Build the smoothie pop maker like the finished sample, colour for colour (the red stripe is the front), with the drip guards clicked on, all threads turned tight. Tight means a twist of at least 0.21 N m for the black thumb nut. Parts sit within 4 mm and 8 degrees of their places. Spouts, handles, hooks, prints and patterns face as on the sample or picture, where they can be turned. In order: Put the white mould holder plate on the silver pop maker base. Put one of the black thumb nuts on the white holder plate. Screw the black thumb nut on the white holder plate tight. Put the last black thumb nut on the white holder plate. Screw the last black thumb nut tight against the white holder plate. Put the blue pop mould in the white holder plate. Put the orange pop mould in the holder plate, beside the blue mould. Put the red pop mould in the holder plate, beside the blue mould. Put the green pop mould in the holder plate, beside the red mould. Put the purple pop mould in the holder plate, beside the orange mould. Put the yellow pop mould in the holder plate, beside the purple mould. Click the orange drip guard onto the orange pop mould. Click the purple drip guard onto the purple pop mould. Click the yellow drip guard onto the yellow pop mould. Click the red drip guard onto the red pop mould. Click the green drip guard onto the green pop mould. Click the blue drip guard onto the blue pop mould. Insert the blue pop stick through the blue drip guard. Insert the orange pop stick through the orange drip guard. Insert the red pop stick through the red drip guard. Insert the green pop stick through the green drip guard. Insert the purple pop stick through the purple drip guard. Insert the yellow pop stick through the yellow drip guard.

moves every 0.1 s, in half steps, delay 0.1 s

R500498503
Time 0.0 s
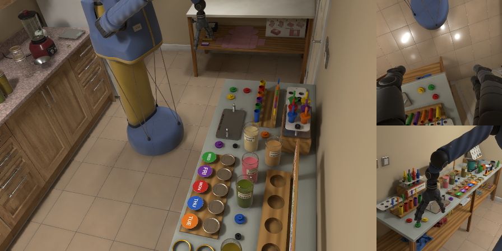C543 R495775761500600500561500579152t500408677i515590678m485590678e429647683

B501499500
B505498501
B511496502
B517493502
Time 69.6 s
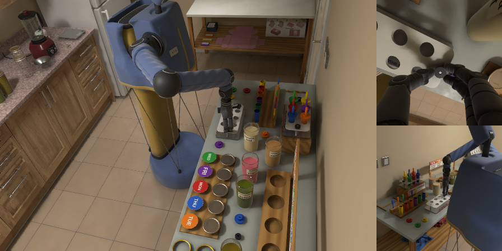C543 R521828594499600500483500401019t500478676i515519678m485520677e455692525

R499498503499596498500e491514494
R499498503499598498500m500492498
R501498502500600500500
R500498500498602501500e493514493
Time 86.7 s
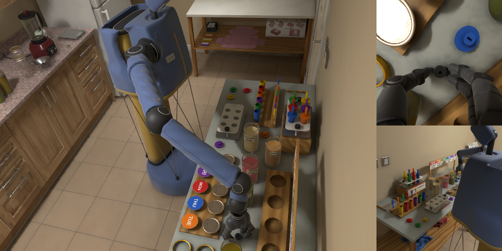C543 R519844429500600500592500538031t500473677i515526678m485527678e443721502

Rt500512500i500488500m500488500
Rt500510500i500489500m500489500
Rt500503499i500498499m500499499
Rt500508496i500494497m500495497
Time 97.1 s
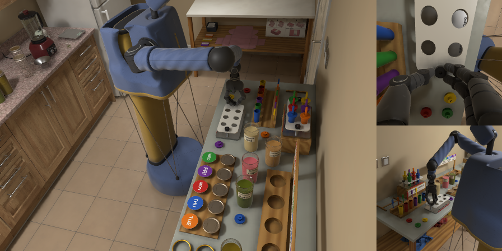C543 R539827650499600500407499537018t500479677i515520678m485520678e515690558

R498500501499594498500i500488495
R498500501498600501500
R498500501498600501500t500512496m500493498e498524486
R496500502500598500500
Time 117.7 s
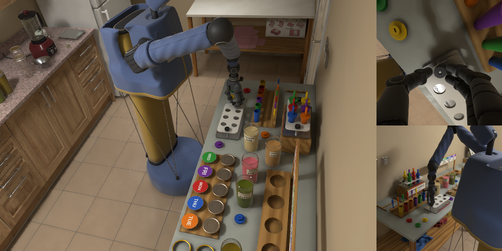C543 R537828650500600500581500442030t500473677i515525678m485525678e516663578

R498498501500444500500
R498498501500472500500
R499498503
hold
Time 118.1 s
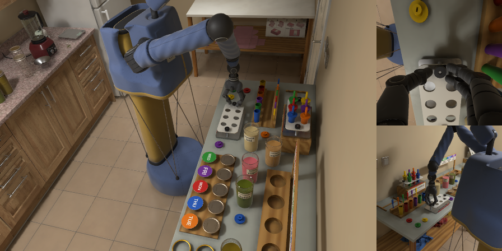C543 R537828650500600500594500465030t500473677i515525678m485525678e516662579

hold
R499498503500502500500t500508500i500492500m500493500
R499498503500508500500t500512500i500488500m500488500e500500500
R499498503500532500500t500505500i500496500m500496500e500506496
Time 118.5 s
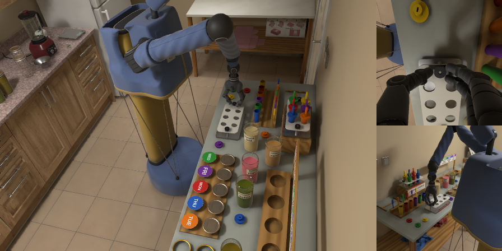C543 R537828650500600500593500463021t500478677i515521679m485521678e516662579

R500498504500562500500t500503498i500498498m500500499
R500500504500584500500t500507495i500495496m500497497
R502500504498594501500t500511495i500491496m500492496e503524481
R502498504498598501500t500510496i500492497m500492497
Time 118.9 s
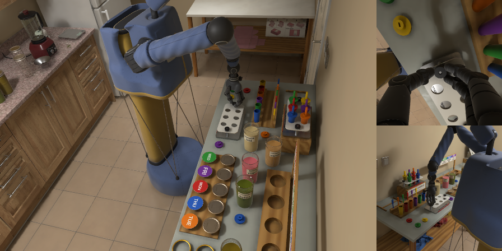C543 R537828650500600500559500419020t500478676i515520677m485520677e516666576

R502498504498598501500t500511496i500492498
R502498504499598498500e500526476
R502498504499600498500
R501498502500600500500e498526477
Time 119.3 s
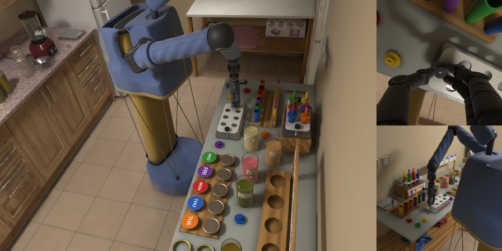C543 R538828651500600500491500400019t500479676i515520678m485520677e516671571

R503498501498600501500
R501498502498600501500
R501498502500598500500e497526479
R501498502499598498500
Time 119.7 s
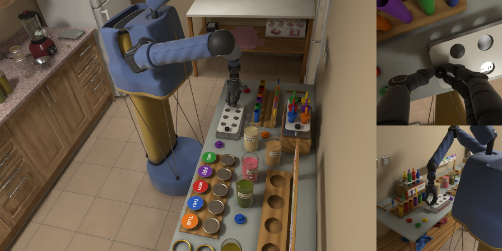C543 R538828650500600500421500439019t500479676i515520678m485520677e516676567

R501498502497600499500
R500498500498600501500e498526481
R500498500500600500500
R500498500500600500500e496524480
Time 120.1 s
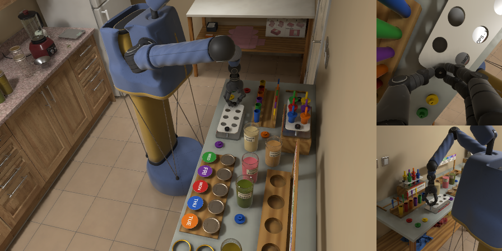C543 R538828650500600500400500499019t500479676i515520678m485520677e516681564

R498498501500598500500
R498498501498598501500
R498498501498600501500e497524484
R498498501498600501500
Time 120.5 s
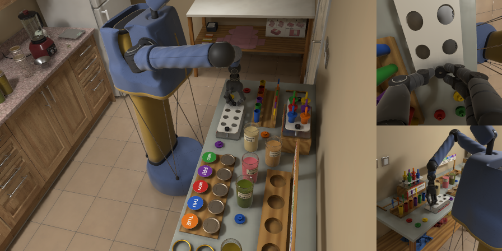C543 R538829650499600500424499565019t500479676i515520678m485520677e515686560

R498498501497600499500
R498498501499600498500e495522485
R496498502500598500500
R497498503500598500500
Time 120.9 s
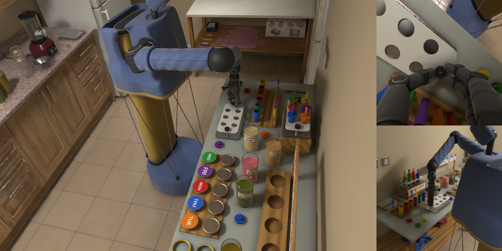C543 R538828649500600500487500599019t500479676i515520678m485520677e515691557

R497498503498600501500e499524487
R497498503498600501500
R498498505498600501500e499524487
R497498503499598498500
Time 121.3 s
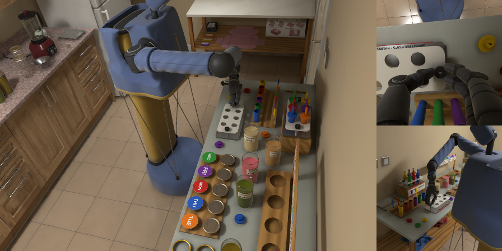C543 R537828649500600500564500577019t500479676i515520678m485520677e515696555

R498498505499598498500e498520490
R498498505498594501500
R500498504498582501500
R500498504500558500500e497512493
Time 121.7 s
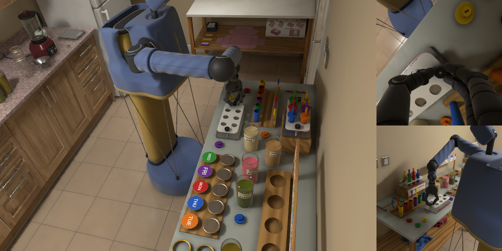C543 R537829650500600500596500529019t500479676i515520678m485520677e515700554

R499498503500528500500
hold
Rt500506498i500494498m500496499
hold
Rt500504499i500497499m500498500
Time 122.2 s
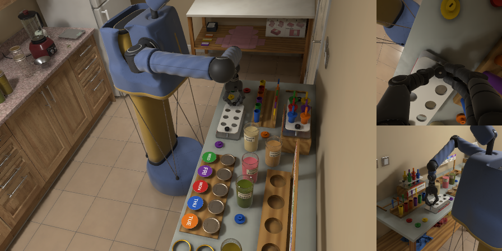C543 R537829650500600500599500517019t500478676i515520678m485520677e515700554

Rt500501500i500499500m500499500
R499498503500484500500t500499500i500501500m500501500
R501498502500454500500t500498500i500503500m500503500
R501498502500428500500t500497500i500503500
R501498502500412500500e498482501
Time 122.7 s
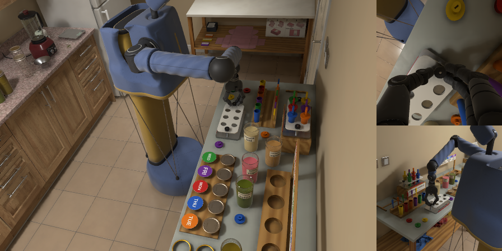C543 R537829650500600500589500545025t500476677i515523678m485523678e515699554

R500498500500404500500
R500498500500402500500i500502500e498478505
R501498502500402500500t500499500m500501500
R501496502500400500500e499480507
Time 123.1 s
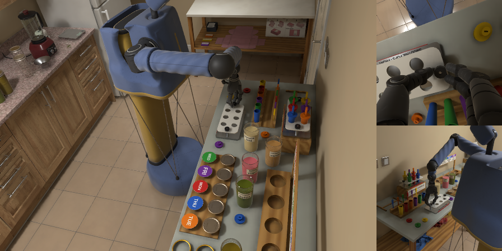C543 R538829649500600500546500589027t500474677i515525678m485524678e515694556

R501498502500400500500t500499500m500502500
R502500504500400500500e501482506
R503498503500402500500
R502496504500402500500e500476509
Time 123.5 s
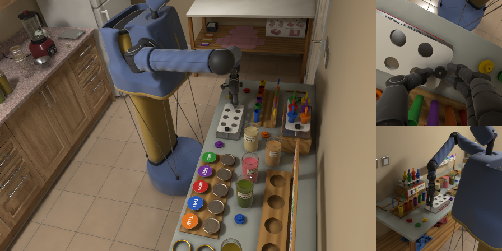C543 R538829649500600500466500594030t500473677i515525678m485526678e515690558

R500498504500402500500
R500498504500400500500e500478509
R502498504501400502500
R502498504500400500500e500478511
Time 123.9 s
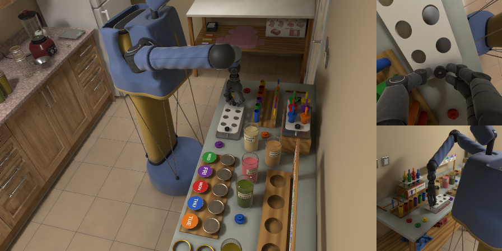C543 R538828650500600500417500555030t500473677i515525678m485526678e516685562

R500498504502402499500
R498496505500402500500e500480511
R498498505500402500500e501474517
R498498505500400500500
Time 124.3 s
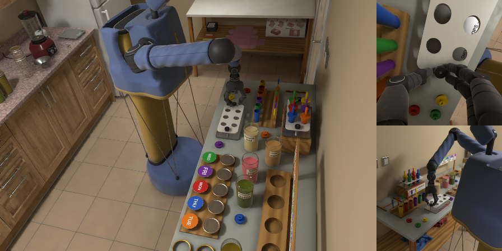C543 R538829650500600500403500477030t500473677i515525678m485526678e516679565

R498498505500400500500
R499498503500402500500e499478513
R499498503501402502500
R497496503503400501500
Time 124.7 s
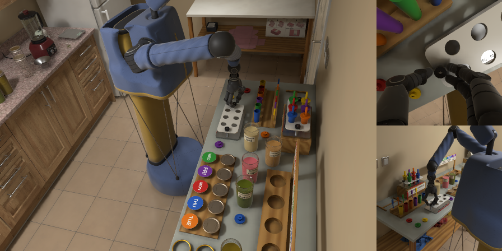C543 R538829651500600500435500424030t500473677i515525678m485526678e516674569

R497498503502400499500e499480512
R496498502500402500500
R497498503500402500500
R497498503500402500500e498480514
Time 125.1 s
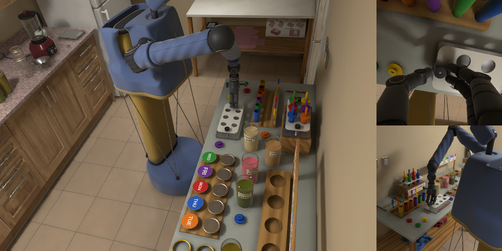C543 R538829651500600500503500400030t500473677i515525678m485526678e516670573

R498498501500400500500
R498496501500400500500e497474519
R497496499500402500500
R496498502501412502500
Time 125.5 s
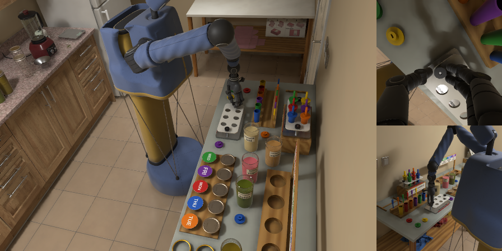C543 R538828650500600500569500428030t500473677i515525678m485526678e516664578

R498500501501428502500e500490509
R500498500502456499500
R501498502500482500500
R499498503500496500500
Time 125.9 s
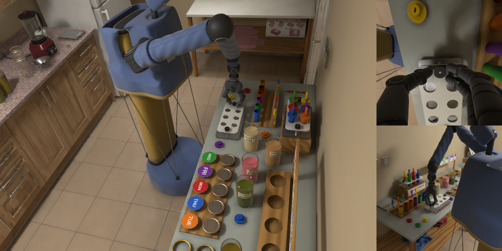C543 R537828650500600500593500464030t500473677i515525678m485526678e516662579

hold
Rt500503500i500497500m500498500
R499498503500502500500t500511500i500489500m500490500
R499498503500504500500t500512500i500488500m500489500
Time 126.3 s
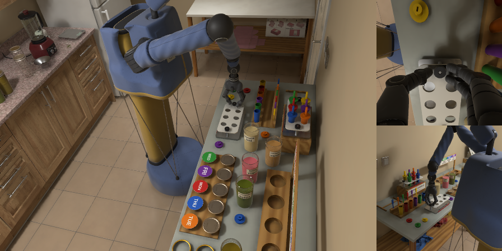C543 R537829650500600500593500464027t500475677i515524678m485525678e516662579

R500498504500528500500t500501499i500499499m500497500
R500498504500556500500t500503498i500498498m500501499e501514493
R500500504498580501500t500508495i500495496m500497497
R502498504498592501500t500511495i500492497m500494497
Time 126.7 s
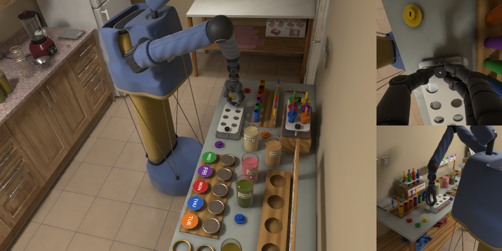C543 R537829650499600500575501433021t500478677i515521678m485522678e516664577

R502498504499598498500
R502498504499598498500t500511496i500491497m500493498e500526476
R502498504498600501500
R503498503498600501500e501522482
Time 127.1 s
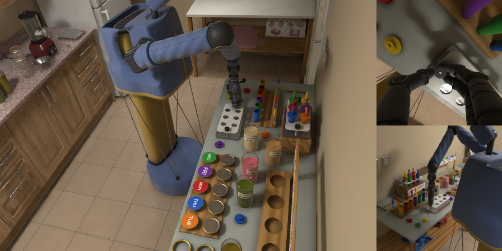C543 R538829651500600500521500402019t500479676i515520678m485520677e516670573

R503496501500598500500
R501496502499598498500
R501498502497600499500e501524482
R503498501498600501500
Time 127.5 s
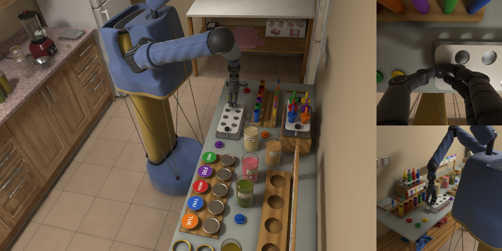C543 R538829651500600500451500413019t500479676i515520678m485520677e516675569

R503498501500600500500e497524479
R500498500500600500500
R500498500498598501500
R500498500498598501500e498526481
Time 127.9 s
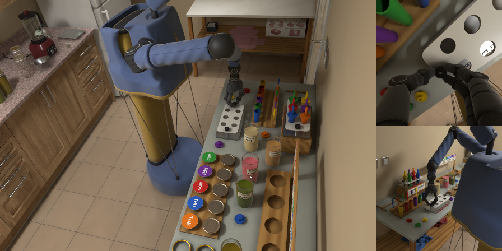C543 R538829650499600500403500477019t500479676i515520678m485521677e516680564

R500498500497600499500
R498498501497600499500e498520486
R498498501500598500500
R498498501500598500500
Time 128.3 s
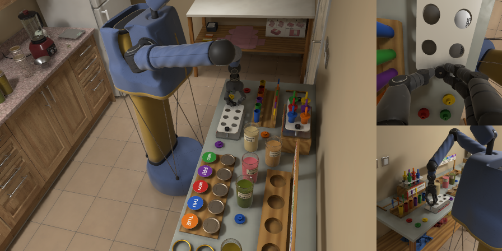C543 R539829650500600500408500540019t500479676i515520678m485521677e515685561

R498498501498600501500e499526483
R498498501498600501500
R497498503498598501500e498524486
R496498502500598500500
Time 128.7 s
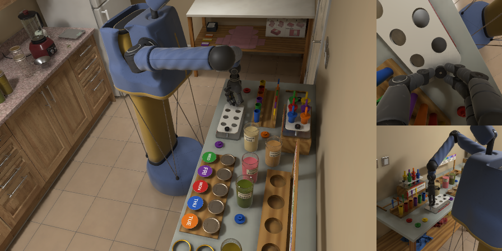C543 R538829649500600500458500591019t500479676i515520678m485520677e515690558

R497498503499600498500e497520488
R497498503497600499500
R497498503498600501500
R498498505500600500500e496524486
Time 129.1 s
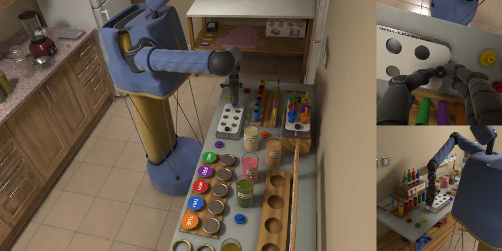C543 R538829649500600500529500596019t500479676i515520678m485520677e515695556

R497498503500600500500
R498498505500598500500e497522488
R498498505498594501500
R500498504498582501500
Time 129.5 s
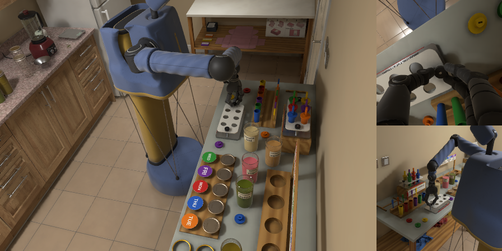C543 R537829650500600500585500552019t500479676i515520678m485520677e515699554

R500498504500564500500e496516491
R500498504500534500500
Rt500510497i500492498
R499498503500502500500t500507498i500494499m500496499
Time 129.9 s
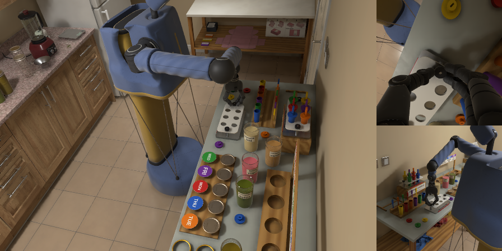C543 R537829650500600500599500517019t500479676i515520678m485520677e515701554

hold
Ri500494498
Rt500505499i500496499m500497499
R499498503500498500500t500501500i500499500m500499500
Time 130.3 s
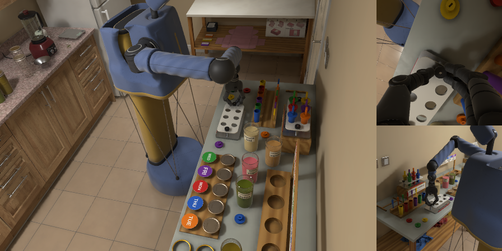C543 R537829650500600500599500517020t500478677i515520678m485521677e514701553

R499498503500488500500t500499500i500501500m500501500
R499498503500464500500t500498500i500503500m500502500
R499498503500438500500t500497500i500504500m500504500e499488503
R500498500500416500500
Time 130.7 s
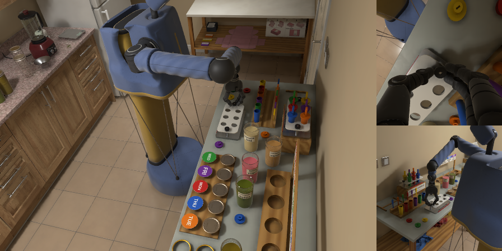C543 R537829650500600500588500548025t500476677i515524678m485523678e514699554

R501498502500406500500m500502500e500476509
R503498501500404500500t500498500
R501498502500402500500
R503498501500402500500e499482503
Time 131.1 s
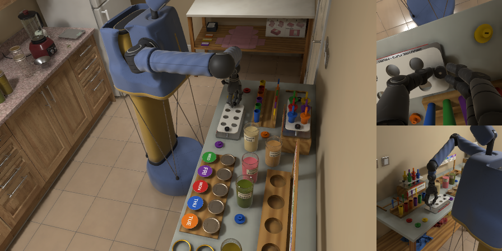C543 R538829650499600500535500594029t500474677i515525679m485525678e515695556

R503498501500402500500
R501498502500402500500e500480504
R500498504502404499500
R501498502500414500500i500499499e499480507
